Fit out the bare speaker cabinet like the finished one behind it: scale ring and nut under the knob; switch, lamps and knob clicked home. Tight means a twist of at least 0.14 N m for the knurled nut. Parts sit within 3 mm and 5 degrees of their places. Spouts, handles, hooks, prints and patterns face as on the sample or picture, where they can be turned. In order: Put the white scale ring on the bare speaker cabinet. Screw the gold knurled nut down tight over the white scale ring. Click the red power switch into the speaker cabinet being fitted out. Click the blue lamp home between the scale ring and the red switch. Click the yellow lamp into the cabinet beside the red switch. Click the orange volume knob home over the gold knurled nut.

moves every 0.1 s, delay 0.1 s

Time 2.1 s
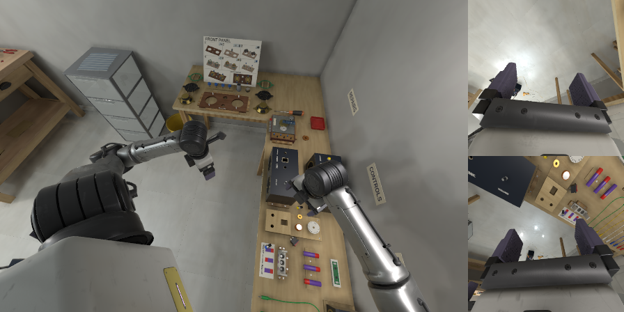C560 R559645292500600500554500416094e582605212 L473646323500600500554500416094e398630320

hold
hold
hold
hold
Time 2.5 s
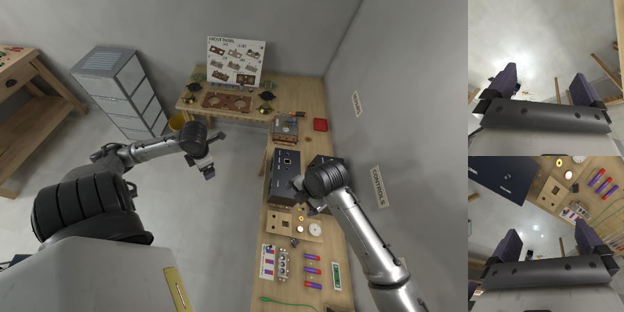C560 R559645292500600500554500416094e582605213 L473646323500600500554500416094e397630320

hold
hold
L500501500
L500502500
R500499500e501502501 L500505500e500505500
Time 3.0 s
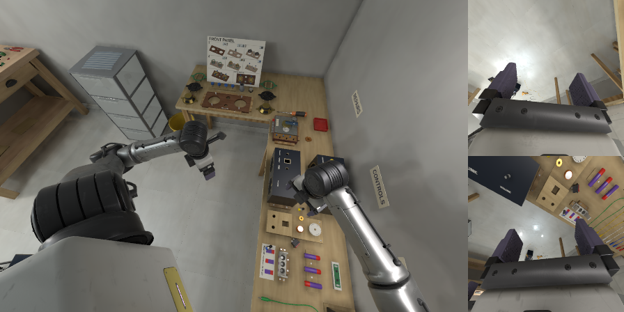C560 R559645292500600500554500416094e582605213 L473646323500600500554500416094e397630320

Re501504501 L500507500e500508501
Re502505501 L500509500e501510501
Re502505501 L500509500e500511500
Re502506502 L500512500e500513500
